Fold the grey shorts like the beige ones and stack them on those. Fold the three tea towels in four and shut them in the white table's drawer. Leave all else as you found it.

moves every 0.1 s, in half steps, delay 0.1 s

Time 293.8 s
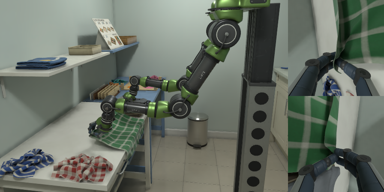C516 R447642667419556481446417487000t500496641i512505644m488506645e565597649 L426642565434556550545583466000t500504645i512498647m488495647e541597533

hold
hold
hold
R500498500 L502500498
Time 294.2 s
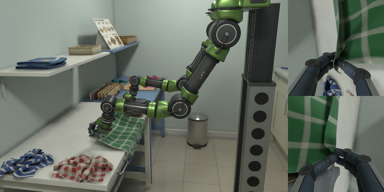C516 R447642667419556481446417487000t500496641i512505644m488506645e565597649 L426642565434556550545583466000t500504645i512498647m488495647e541597533

hold
hold
L500498498
hold
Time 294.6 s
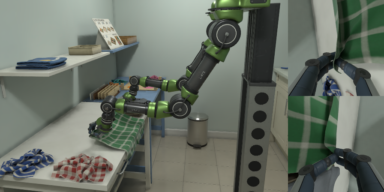C516 R447642667419556481446417487000t500496641i512505644m488506645e565597649 L426642565434556550545583466000t500504645i512498647m488495647e541597533

hold
hold
R498498500 L498498500
R492498500 L492498502
R484498502 L484498504
